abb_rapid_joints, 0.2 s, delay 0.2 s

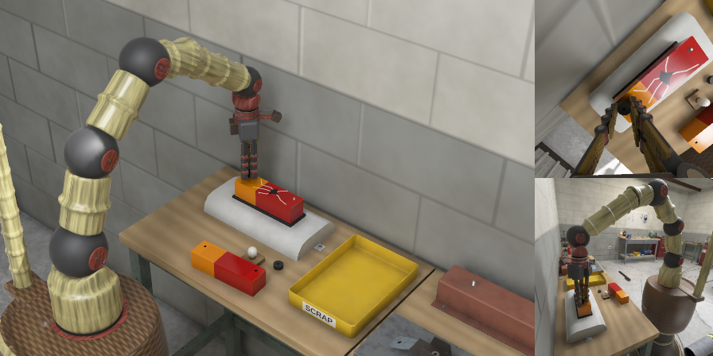R joints -11 19 23 83 0 54 -136, 647 126 135, 1 1 -100, -55 -84 -1, 24. Torso joints 141. Camera -637 -1318 1460, 56 60 -57, 73 -69 0
MoveAbsJ [-11.1,19.1,22.9,83.2,0.4,53.6,-135.8], vmax, fine, tool0;
g_MoveTo 23.6;
Set_torso [141.2];

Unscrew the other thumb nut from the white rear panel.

MoveAbsJ [-10.5,19.3,22.8,83.0,0.0,54.6,-155.2], vmax, fine, tool0;
g_MoveTo 33.8;
